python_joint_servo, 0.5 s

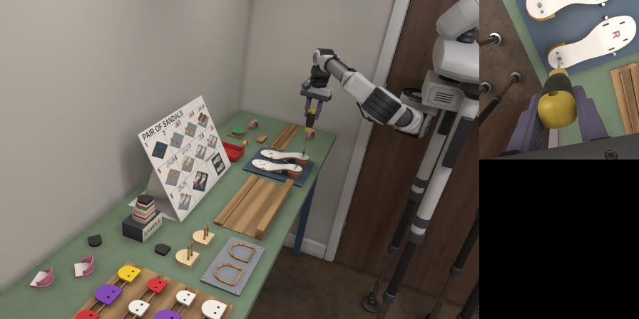R joints -74 109 71 124 -117 -95 -136, 600 43 229, 0 0 -100, 99 -13 0, 31. Torso joints 600. Base. Camera 373 1486 761, 29 -83 -47, -92 -38 11
arm.servo_j([-1.291, 1.903, 1.233, 2.159, -2.036, -1.649, -2.382])
arm.gripper.move(0.031)
torso.move(0.600)
base.move(0.000, 0.000, 0.000)

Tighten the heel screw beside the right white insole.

arm.servo_j([-1.255, 1.798, 1.205, 2.171, -1.970, -1.732, -1.911])
arm.gripper.move(0.022)
